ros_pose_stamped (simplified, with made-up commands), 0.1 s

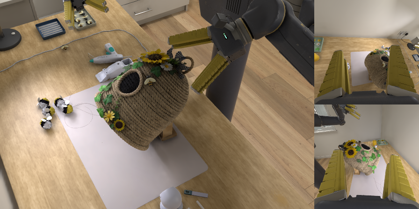R 468 -307 382, 22 97 -7, 95 -23 -20, 110. L 518 196 509, 76 -42 -50, -29 -90 32, 110. Camera 1000 628 1089, -45 -49 -75, -74 68 0
right_pose: {position: {x: 0.4677, y: -0.3067, z: 0.3820}, orientation: {x: -0.615, y: -0.396, z: -0.485, w: 0.479}}
right_gripper: {position: 0.1101}
left_pose: {position: {x: 0.5184, y: 0.1961, z: 0.5093}, orientation: {x: 0.863, y: -0.057, z: 0.453, w: 0.215}}
left_gripper: {position: 0.1101}

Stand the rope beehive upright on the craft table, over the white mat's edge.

right_pose: {position: {x: 0.4648, y: -0.3054, z: 0.3791}, orientation: {x: -0.618, y: -0.373, z: -0.491, w: 0.489}}
left_pose: {position: {x: 0.5225, y: 0.1978, z: 0.5053}, orientation: {x: 0.857, y: -0.050, z: 0.454, w: 0.238}}
